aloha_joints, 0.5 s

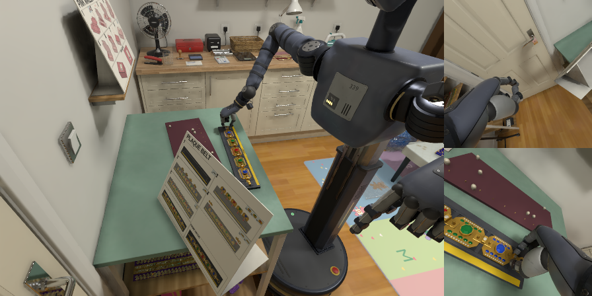R joints 62 103 -119 119 -9 -25 102, 296 -482 31, 0 0 -100, 98 -21 0, 3, tips 15 34 124, 16 58 125, 7 45 63, -10 42 56, -22 42 51. L joints 69 95 -37 127 91 -83 34, 397 384 414, 0 0 -100, -100 0 0, 0, tips 33 -78 94, 28 -110 121, 5 -40 64, -10 -38 59, -22 -37 55. Torso joints 775. Base. Camera 729 474 718, -31 -72 -62, -93 37 3
[1.200, 1.665, -0.642, 2.219, 1.580, -1.453, 0.592, 0.00, 0.033, -0.078, 0.094, 0.028, -0.110, 0.121, 0.005, -0.040, 0.064, -0.010, -0.038, 0.059, -0.022, -0.037, 0.055, 1.074, 1.790, -2.070, 2.076, -0.159, -0.433, 1.785, 0.03, 0.015, 0.034, 0.124, 0.016, 0.058, 0.125, 0.007, 0.045, 0.063, -0.010, 0.042, 0.056, -0.022, 0.042, 0.051, 0.775, 0.000, 0.000, 0.000]

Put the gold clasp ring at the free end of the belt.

[1.200, 1.664, -0.642, 2.219, 1.580, -1.453, 0.592, 0.00, 0.033, -0.078, 0.094, 0.028, -0.109, 0.122, 0.006, -0.040, 0.065, -0.010, -0.038, 0.058, -0.022, -0.037, 0.055, 1.074, 1.790, -2.070, 2.076, -0.158, -0.433, 1.785, 0.11, 0.015, 0.028, 0.124, 0.015, 0.064, 0.126, 0.007, 0.045, 0.063, -0.010, 0.042, 0.057, -0.021, 0.042, 0.050, 0.775, 0.000, 0.000, 0.000]
